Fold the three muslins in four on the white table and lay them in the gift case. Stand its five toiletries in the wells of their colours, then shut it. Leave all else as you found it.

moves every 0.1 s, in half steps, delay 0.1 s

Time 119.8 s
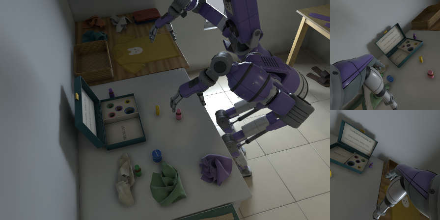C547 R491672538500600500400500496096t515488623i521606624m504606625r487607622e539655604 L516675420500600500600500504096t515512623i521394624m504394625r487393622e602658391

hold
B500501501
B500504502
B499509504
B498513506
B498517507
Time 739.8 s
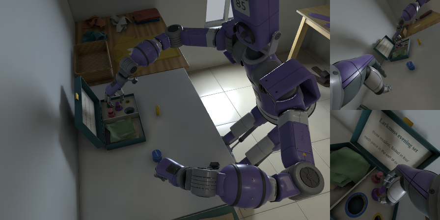C547 R427728480500600500408500460032t515524625i524570626m507570625r490540565e506668537 L493697354480597517575526439013t515473624i515433626m506456574r490460566e591672334

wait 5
R500482500
R500464500
R500458500
R500462500
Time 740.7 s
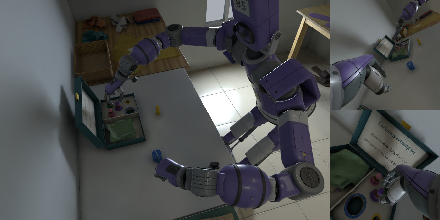C547 R427724480500600500408500461032t515524625i524570626m507570625r490540566e506666537 L493697354480597517575526439013t515473624i515433626m506456574r490460566e591672334

R500476500
R500492500
hold
hold
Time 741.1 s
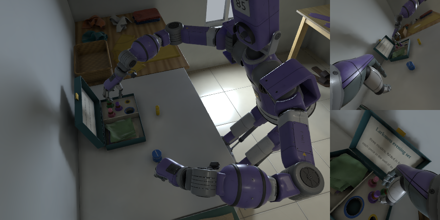C547 R427719480500600500408500460032t515524625i524570626m507570625r490540566e506664538 L493697354480597517575526439013t515473624i515433626m506456574r490460566e591672334

R531484496500496500500t500495500i500504500m500505500e513482525
R563470491500490500500i500505500e522478543
R577478488500488500500
R581492486500486500500
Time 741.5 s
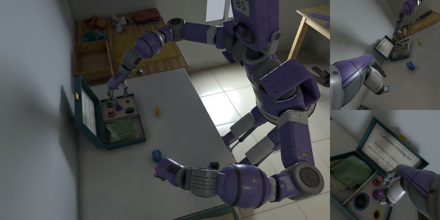C547 R435715478500600500410500456040t515520625i524574626m507575625r490541566e508662542 L493697354480597517575526439013t515473624i515433626m506456574r490460566e591672334

R584502485501486498500
R585502483499486497500
R585500483498486499500
R587500483500484500500
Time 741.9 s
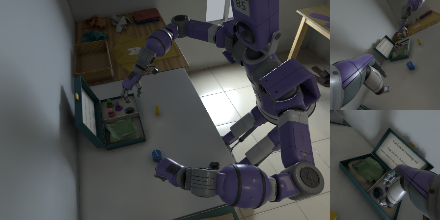C547 R454715475499600500415499447041t515519625i524575626m507575625r490541566e514662551 L493697354480597517575526439013t515473624i515433626m506456574r490460566e591672334

R584500485501486498500e519494522
R584502485499486497500e519490522
R581510488499486497500
R576518489501488498500
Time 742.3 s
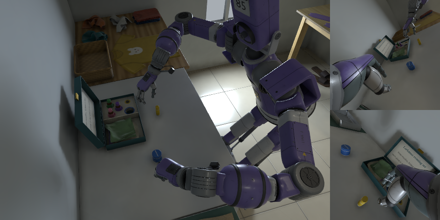C547 R472715472499600500421499438041t515519625i524575626m507575625r490541566e519661556 L493697354480597517575526439013t515473624i515433626m506456574r490460566e591672334

R545514493
R516506498
hold
hold
R501514498
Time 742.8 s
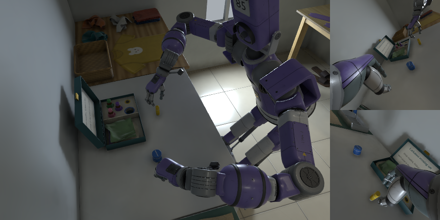C547 R481717471500600500424500435041t515519625i524575626m507575625r490541566e521662559 L493697354480597517575526439013t515473624i515433626m506456574r490460566e591672334

R504530498
R504538498
R501538498
R500538500
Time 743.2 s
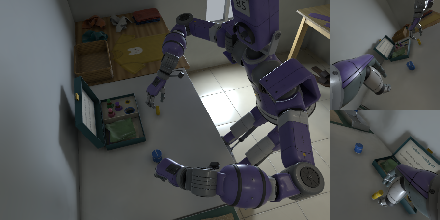C547 R481723470500600500424500435041t515519625i524575626m507575625r490541566e521664558 L493697354480597517575526439013t515473624i515433626m506456574r490460566e591672334

R502536501
R502522501
hold
hold
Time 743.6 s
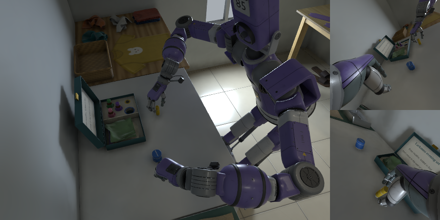C547 R481730471500600500424500435041t515519625i524575626m507575625r490541566e521667558 L493697354480597517575526439013t515473624i515433626m506456574r490460566e591672334

hold
R498500499t500507500i500493500m500495500
R496500500
Rt500507500i500493500m500495500
Rt500506500i500493500m500495500
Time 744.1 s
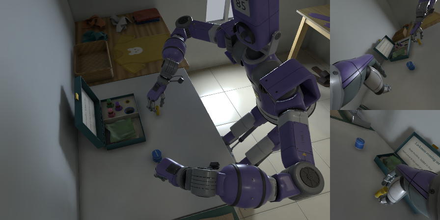C547 R481730471500600500424500435030t515525625i524569626m507571625r490541566e521667557 L493697354480597517575526439013t515473624i515433626m506456574r490460566e591672334

Rt500505500i500493500m500495500
Rt500505500i500493500m500495500
Rt500505500i500493500m500495500
Rt500505500i500493500m500495500
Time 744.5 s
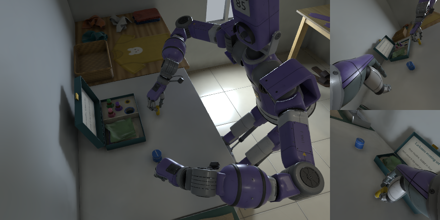C547 R481730471500600500424500435017t515531625i524561626m507565625r490541566e521667557 L493697354480597517575526439013t515473624i515433626m506456574r490460566e591672334

Rt500501500i500498499m500495500
Rm500497500
R500500500t501509498i499494498m499498499
Rt502515496i499491498m499497498r500500497
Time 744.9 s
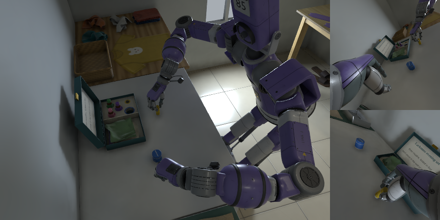C547 R481729470500600500424500435014t515531625i524558626m507561626r490541566e521667557 L493697354480597517575526439013t515473624i515433626m506456574r490460566e591672334

Rm500496498
Rr500500497
Rm500494497r500500497
hold
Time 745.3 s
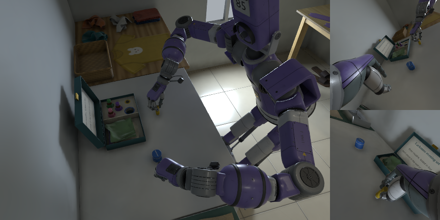C547 R481729470500600500424500435010t514534625i525556626m507562626r490541562e521667557 L493697354480597517575526439013t515473624i515433626m506456574r490460566e591672334

R500496500r500500497
R500474500t502513496r500501497
R499450502
R488444507500502500500r500501498
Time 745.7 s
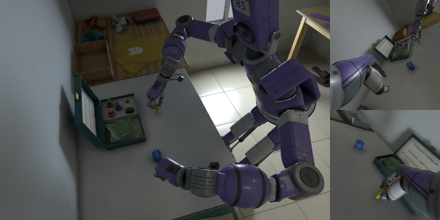C547 R481726470500600500424500436010t514534625i525556626m506561625r490541558e521666558 L493697354480597517575526439013t515473624i515433626m506456574r490460566e591672334

R476448511500506500500i497493497m500493497r500501498
R463462517500508500500t502514495e499478502
R453476522500510500500i498492497r500501499
R448486526500514500500
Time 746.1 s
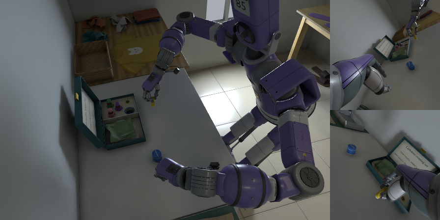C547 R474716473500600500421500439010t514534625i524556626m507561625r490542556e521662559 L493697354480597517575526439013t515473624i515433626m506456574r490460566e591672334

R445494529500516500500
R442498531500516500500t503515495
R442500531500516500500
R439500532499516502500m499492497
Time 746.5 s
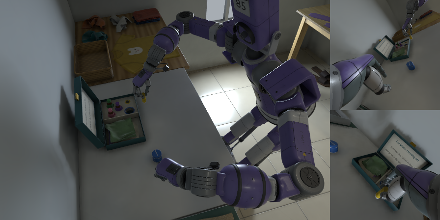C547 R462714480500600500414500449010t514534624i525556626m507561625r490543556e521661558 L493697354480597517575526439013t515473624i515433626m506456574r490460566e591672334

R441500533501516503500
R444498531502516501500
R444498528500518500500
R449500524500518500500
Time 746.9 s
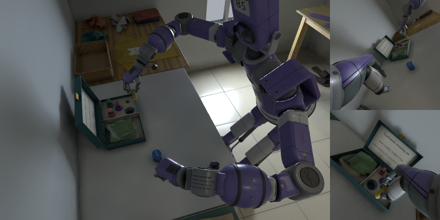C547 R449714487500600500408500460010t515534624i525556626m506561625r490543556e519661556 L493697354480597517575526439013t515473624i515433626m506456574r490460566e591672334

R456504519502516501500e485496483
R462522514501514503500e486502484
R470538509499512502500e490512486
R483532504500508500500
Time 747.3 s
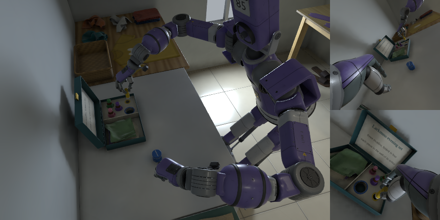C547 R440718491500600500404500471010t515534624i525556626m506561625r490543556e516661553 L493697354480597517575526439013t515473624i515433626m506456574r490460566e591671334

R494512501
hold
hold
hold
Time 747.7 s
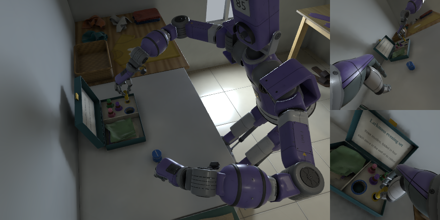C547 R438720491500600500404500473010t515534624i525556626m506561625r490543556e515663551 L493697354480597517575526439013t515473624i515433626m506456574r490460566e591672334

R500502500497500501500
R501504503494500501500
R502506504493500503500
R501506503493500503500
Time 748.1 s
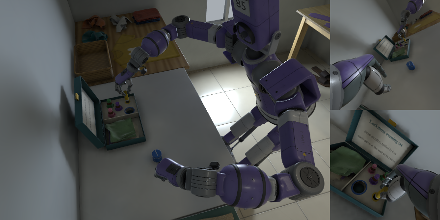C547 R438721491499600497404499473010t515534624i525556626m506561625r490543556e515663552 L493697354480597517575526439013t515473624i515433626m506456574r490460566e591672334

R501504503
hold
hold
R501504498
R501508498
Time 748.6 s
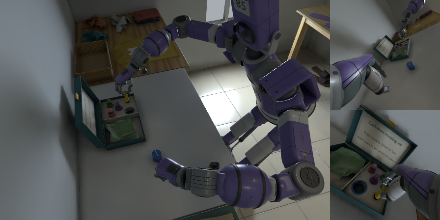C547 R439722491498600495404497473010t515534624i525556626m506561625r490543556e516664553 L493697354480597517575526439013t515473624i515433626m506456574r490460566e591672334

R501508498
R500508500
R500508500
R500508500i497491497
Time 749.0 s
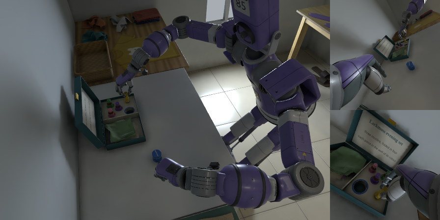C547 R439723491498600495404497473010t515534624i525556626m506561625r490543556e516664553 L493697354480597517575526439013t515473624i515433626m506456574r490460566e591672334

R499510502
R499510502
hold
hold
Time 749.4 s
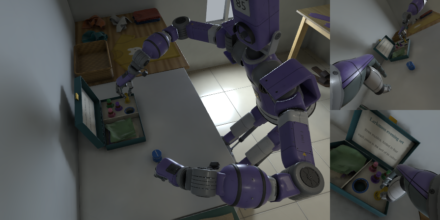C547 R439725491498600495404497473010t514534624i524556626m506561625r490543556e516665553 L493697354480597517575526439013t515473624i515433626m506456574r490460566e591672334

hold
R500502500
R500506500
R501506498
R501506498
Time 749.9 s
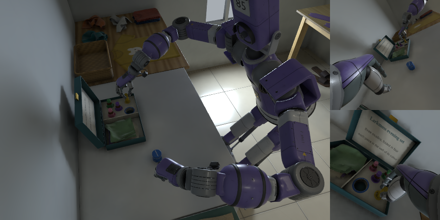C547 R439726491498600495404497473010t514534624i524556626m506561625r490543556e516666552 L493697354480597517575526439013t515473624i515433626m506456574r490460566e591672334

R500506500
R499508502
R500508500
R500506500
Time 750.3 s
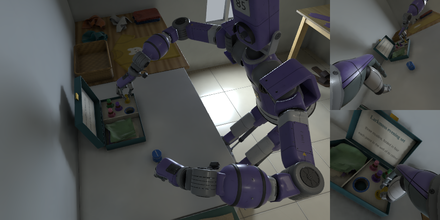C547 R439728491498600495404497473010t514534624i524556626m506561625r490543556e516666552 L493697354480597517575526439013t515473624i515433626m506456574r490460566e591672334

R500504500
hold
hold
hold
Rt501508498i499496498m500496498
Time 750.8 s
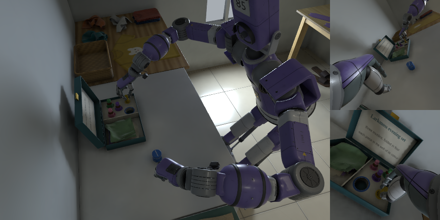C547 R439728491498600495404497473010t514534624i524556626m506561625r490543556e516667552 L493697354480597517575526439013t515473624i515433626m506456574r490460566e591672334

Rt499500500i500499500m500499500
Rt500499500i500501500m500501500
Rt500499500i500502500m500502500
Rt501499500i500503500m500502500
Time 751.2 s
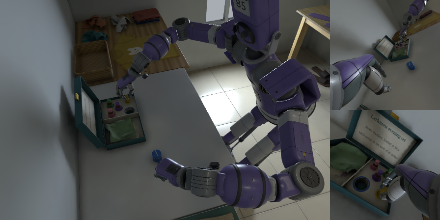C547 R439728491498600495404497473013t514532625i524557626m506563625r490543556e516667552 L493697354480597517575526439013t515473624i515433626m506456574r490460566e591672334

Rt501498500i500503500m500503500
Rt501493500i499511500m500508500r500499504
Rt500491500i499513500m500509500r500498506
Rm500506500r500497507
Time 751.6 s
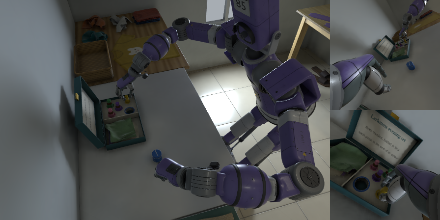C547 R439728491498600495404497473025t515527625i524565626m506569625r490542558e516667552 L493697354480597517575526439013t515473624i515433626m506456574r490460566e591672334

Rm500501500r500499505
Rr500500504
hold
Rt501500500i500499500
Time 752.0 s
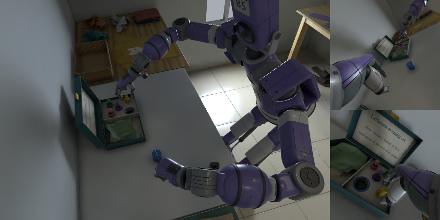C547 R439728491498600495404497473035t514522625i523572626m506572625r490541565e516667552 L493697354480597517575526439013t515473624i515433626m506456574r490460566e591672334

hold
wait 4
R500484500
R500466500
R500456500
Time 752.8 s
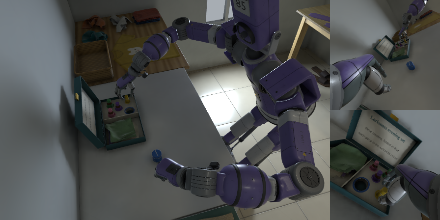C547 R439726491498600495404497473035t515522625i523571626m506572625r490541566e516666552 L493697354480597517575526439013t515473624i515433626m506456574r490460566e591672334

R500460500
R500478500
hold
hold
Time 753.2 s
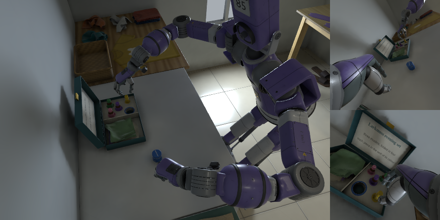C547 R439720491498600495404497473035t515522625i523571626m506572625r490541566e516664553 L493697354480597517575526439013t515473624i515433626m506456574r490460566e591671334

R517482470503492499500t500498500i500502500m500501500
R532468442508484498500t500493500i500508500m500507500e483482482
R538474430508480498500t500488500i500513500m500513500e481482478
R537488428506482499500t500488500i500511499m500512500
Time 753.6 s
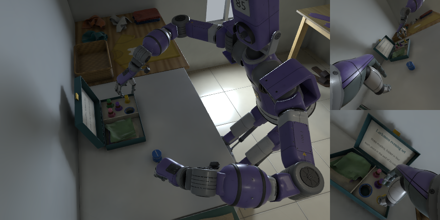C547 R443715483499600499406499466044t515518625i523577626m506576626r490541566e515662552 L493697354480597517575526439013t515473624i515433626m506456574r490460566e591672334

R535498432501484498500
R536500430501484498500
R535500427500484500500
R536500423500484500500e478500464
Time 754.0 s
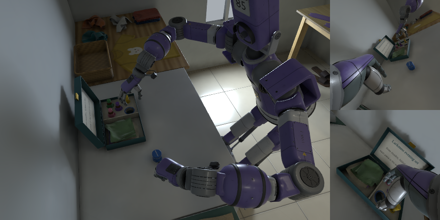C547 R451715468500600500411500454063t515508625i523585625m506586625r490541566e511662546 L493697354480597517575526439013t515473624i515433626m506456574r490460566e591671334

R536502426500484500500e477498461
R534502425498484499500e478500460
R534502425498484499500
R536500423500484500500
